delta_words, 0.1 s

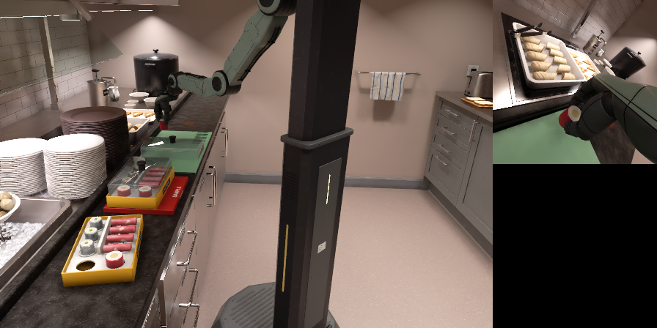R -409 531 1902, -4 100 6, -61 -7 79, 36, tips 20 28 149, 31 82 150, 8 84 150, -13 50 72. Base. Camera 1510, 1 37 93, 100 -2 0

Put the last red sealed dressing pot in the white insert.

R up 18 near 41 ccw 3 close 15t500505499i500497499m500496499r500501498 B500500500
